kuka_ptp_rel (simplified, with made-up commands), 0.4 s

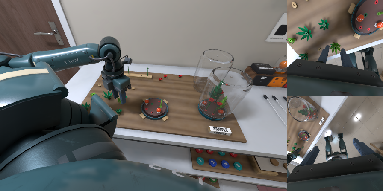R joints 154 13 -126 73 -28 100 -136, 408 -85 1274, 0 0 -100, 0 -100 0, 110. L joints 118 105 -115 136 -94 97 36, 261 393 929, 0 0 -100, 7 -100 0, 37. Torso joints 365. Base. Head 47 44. Camera 85 60 1297, 49 52 -70, 73 -69 0

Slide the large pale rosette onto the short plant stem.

R: PTP_REL {A1 -0.01, A2 -0.02, A3 0.00, A4 -0.06, A5 0.00, A6 0.04, A7 -0.01}
L: PTP_REL {A1 -1.23, A2 -21.87, A3 0.45, A4 -6.51, A5 6.87, A6 -6.88, A7 16.27}
L: GRIP(36.5)
